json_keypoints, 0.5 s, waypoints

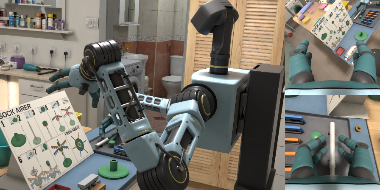R 586 -191 42, 12 71 -70, 98 0 17, 29, tips 19 -23 131, 19 22 131, -19 22 131, -19 -22 131. L 367 379 386, 68 -47 -57, -71 -62 -33, 112, tips 19 66 131, 19 -66 131, -19 -66 131, -19 66 131. Base. Camera -215 1207 614, 40 -89 -22, -91 -42 5
{"right": {"points": [571.4, -276.1, 125.3, 562.1, -191.1, 37.6, 610.0, -191.1, 46.1], "thumb": [18.6, -22.7, 131.2], "index": [18.6, 22.1, 130.9], "middle": [-18.6, 22.1, 130.9], "ring": [-18.6, -22.3, 130.7]}, "left": {"points": [285.5, 435.1, 453.4, 320.4, 337.8, 363.7, 413.6, 419.9, 407.5], "thumb": [18.6, 66.1, 131.0], "index": [18.6, -66.1, 131.0], "middle": [-18.6, -66.1, 131.0], "ring": [-18.6, 66.2, 131.0]}, "base": [0.0, 0.0, 0.000]}

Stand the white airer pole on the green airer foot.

{"right": {"points": [571.3, -276.0, 121.8, 562.1, -191.1, 33.9, 610.4, -191.2, 42.5], "thumb": [18.6, -22.1, 130.8], "index": [18.6, 22.2, 130.6], "middle": [-18.6, 12.2, 128.9], "ring": [-18.6, -12.4, 128.8]}, "left": {"points": [285.4, 435.4, 453.3, 320.4, 338.1, 363.5, 413.5, 420.2, 407.5]}}
